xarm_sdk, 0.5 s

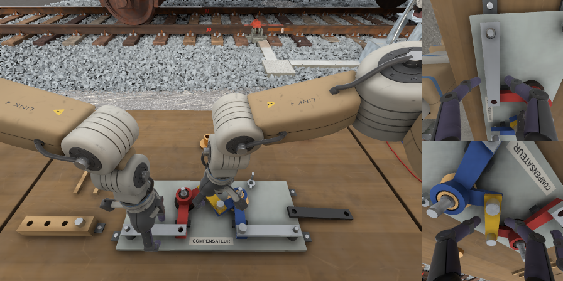R 381 0 36, 17 12 -98, -60 80 0, 44, tips 0 -30 146, 0 30 146. L 293 128 36, 0 -7 -100, 100 0 0, 43, tips 0 30 146, 0 -30 147. Base. Head 0 45. Camera 102 1 535, 71 0 -71, 0 -100 0
right.set_servo_cartesian([381.5, 0.3, 35.6, -179.7, 11.9, -142.8])
right.set_gripper_position(294)
right.move_thumb(0.0, -30.3, 145.6)
right.move_index(0.0, 30.0, 146.3)
left.set_servo_cartesian([292.8, 127.7, 35.7, -179.8, 4.0, 89.8])
left.set_gripper_position(292)
left.move_thumb(0.0, 30.1, 146.2)
left.move_index(0.0, -29.8, 146.7)
base.move(0.0, 0.0, 0.0)
head.move(0.1, 44.9)

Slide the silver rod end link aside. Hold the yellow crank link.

right.set_servo_cartesian([381.8, -0.7, 35.9, -179.7, 11.9, -142.8])
right.set_gripper_position(148)
right.move_thumb(0.0, -19.3, 145.6)
right.move_index(0.0, 19.0, 146.3)
left.set_servo_cartesian([292.9, 127.6, 35.7, -179.8, 3.9, 89.8])
left.set_gripper_position(129)
left.move_thumb(0.0, 18.1, 146.2)
left.move_index(0.0, -17.8, 146.7)
base.move(0.1, 0.0, 0.0)
